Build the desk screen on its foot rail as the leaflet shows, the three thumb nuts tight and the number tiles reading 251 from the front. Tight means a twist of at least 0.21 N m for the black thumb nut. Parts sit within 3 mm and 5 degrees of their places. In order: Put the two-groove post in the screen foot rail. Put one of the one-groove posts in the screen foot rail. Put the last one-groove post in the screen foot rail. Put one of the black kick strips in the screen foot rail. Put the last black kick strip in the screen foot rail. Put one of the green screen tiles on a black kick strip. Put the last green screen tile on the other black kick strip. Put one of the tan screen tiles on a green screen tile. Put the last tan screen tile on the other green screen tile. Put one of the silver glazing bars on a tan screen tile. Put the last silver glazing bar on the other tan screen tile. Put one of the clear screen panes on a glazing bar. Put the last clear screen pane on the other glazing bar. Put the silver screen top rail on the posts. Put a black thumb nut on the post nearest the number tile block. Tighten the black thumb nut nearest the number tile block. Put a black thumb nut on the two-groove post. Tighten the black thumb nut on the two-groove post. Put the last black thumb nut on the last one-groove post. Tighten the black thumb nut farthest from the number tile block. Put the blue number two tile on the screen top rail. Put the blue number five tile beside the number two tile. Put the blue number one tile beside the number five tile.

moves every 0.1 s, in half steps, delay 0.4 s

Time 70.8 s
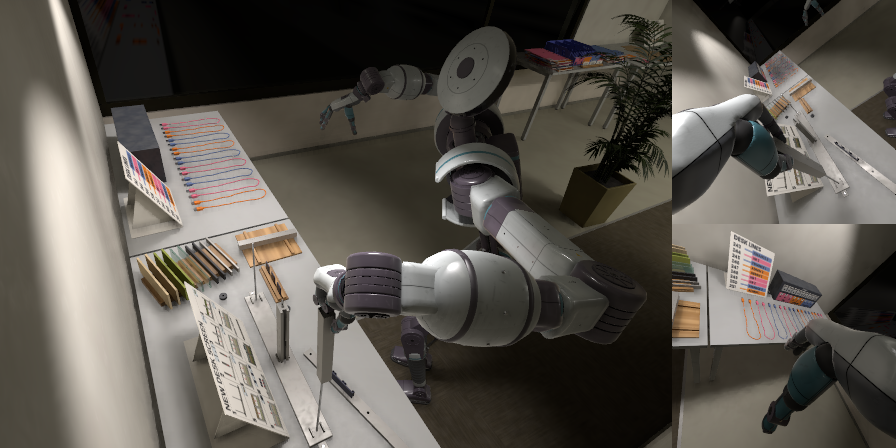C539 R518696663500600501402500521119t521486652i530630654m506630655e648658707 L509659374495600499545501411009t522459652i523416654m509444579e624629368

hold
L498502506
L497502510
hold
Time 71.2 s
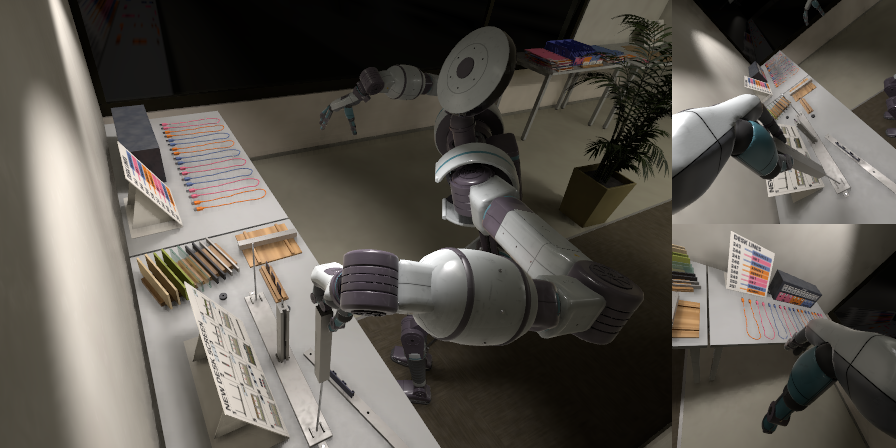C539 R518696663500600501402500521119t521486652i530630654m506630655e648658707 L508659374495600499545501411009t522459652i523416654m509444579e624629368

L499500504
hold
hold
L500498500
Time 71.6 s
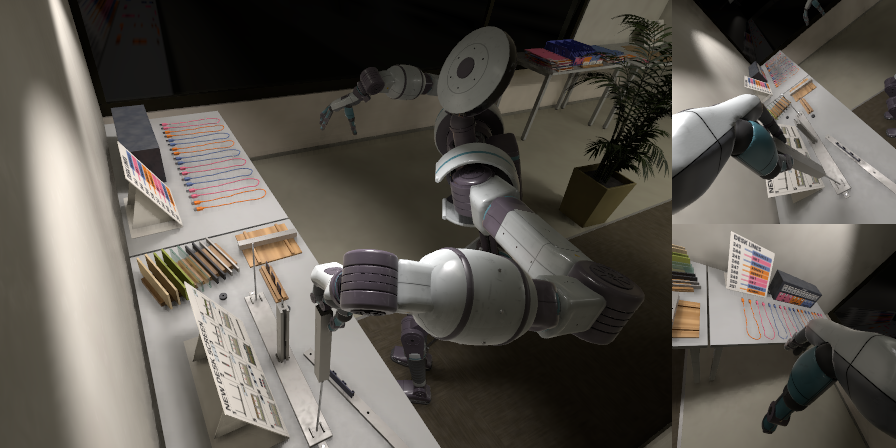C539 R518696663500600501402500521119t521486652i530630654m506630655e648658707 L508659375495600499545501411009t522459652i523416654m509444579e624629368

hold
L500498500
hold
hold
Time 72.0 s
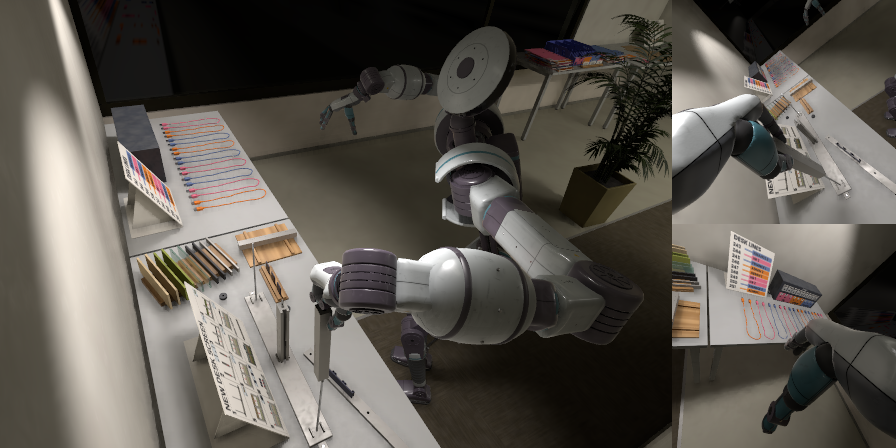C539 R518696663500600501402500521119t521486652i530630654m506630655e648658707 L507659376495600499545501411009t522459652i523416654m509444579e624629368

hold
L499502497
L499508497
L500514500
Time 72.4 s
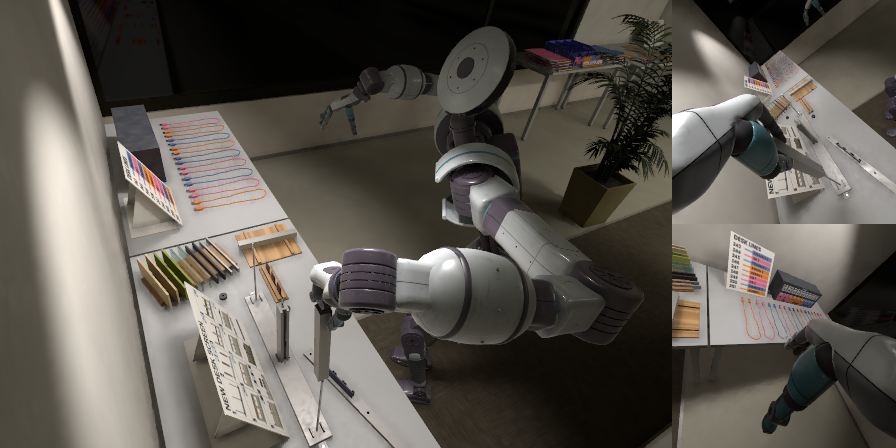C539 R518696663500600501402500521119t521486652i530630654m506630655e648658707 L507659376495600499545501411009t522459652i523416654m509444579e624630368

L500510500
L500504500t502484495
hold
hold
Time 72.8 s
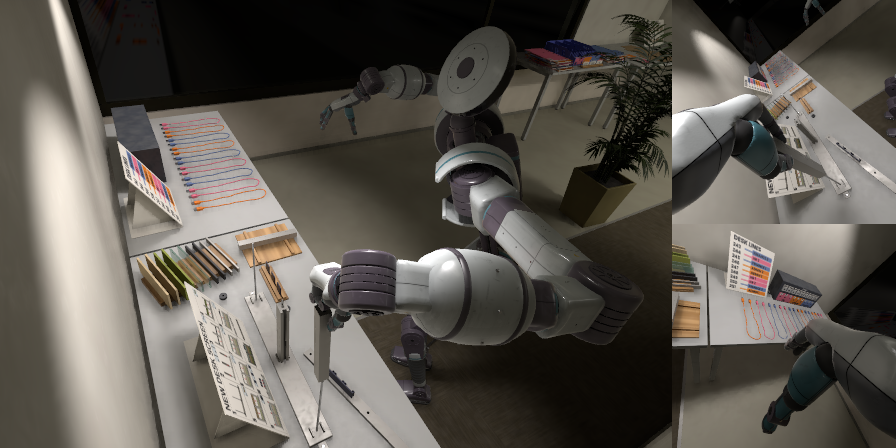C539 R518696663500600501402500521119t521486652i530630654m506630655e648659707 L507660375495600499545501411009t522459652i523416654m509444579e624630368

L513508506498496506500
L522522509496492511500
L521554507498494506500
L510586501503498497500
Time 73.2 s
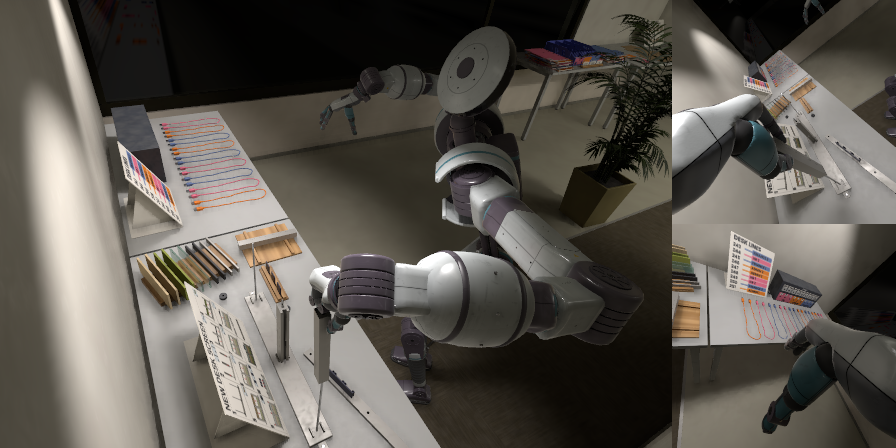C539 R518696663500600501402500521119t521486652i530630654m506630655e648658707 L507661375495600499545501411009t522459652i523416654m509444579e624630368

L498608499507500492500
L492612498506500489500
L494610498506500489500
L497608501506500489500
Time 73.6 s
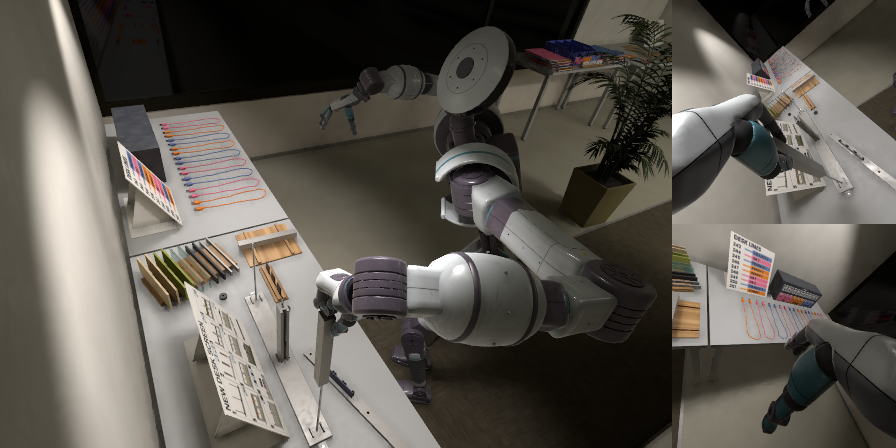C539 R519696663500600500402500521119t521486652i530630654m506630655e648658707 L510669377492600497548501412009t522459652i523416654m509444579e631630369

L500606500505500491500
L500606500505500491500
L498608499506500489500
L496606501506500489500
